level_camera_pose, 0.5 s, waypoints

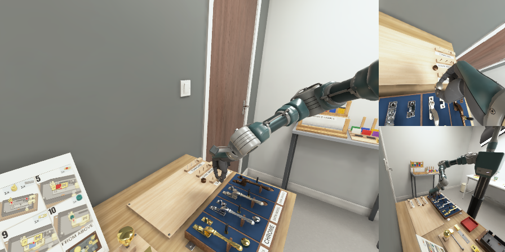R 124 402 596, 0 100 1, -39 -1 92, 10, tips 15 29 124, 15 62 126, 6 45 63, -10 42 56, -22 41 51. Base. Camera 484, 0 30 95, 100 -1 0
R531600399500600501461499592010t500500500i500500500m500500500r500500500l500500500 B500500500

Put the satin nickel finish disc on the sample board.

R564601384500600500461500592000t501512497i502487496l501499500
